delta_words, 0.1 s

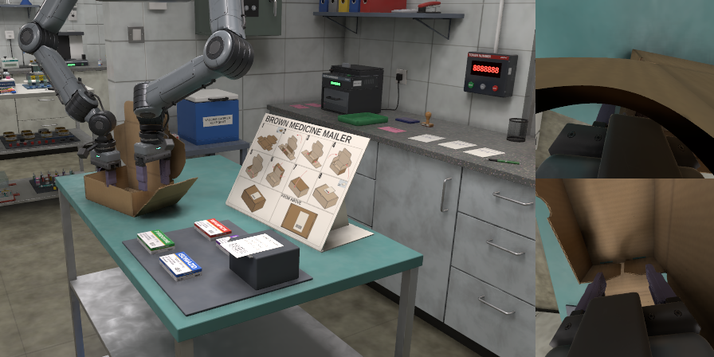R -322 478 1497, 0 100 0, 61 0 79, 72. L -501 541 1639, 0 100 0, 77 0 -64, 30. Base. Camera 560, 0 29 96, 100 -1 0

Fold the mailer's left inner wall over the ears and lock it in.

R right 1 down 5 near 3 tipaway 0 close 1 L up 10 close 1 B500500500
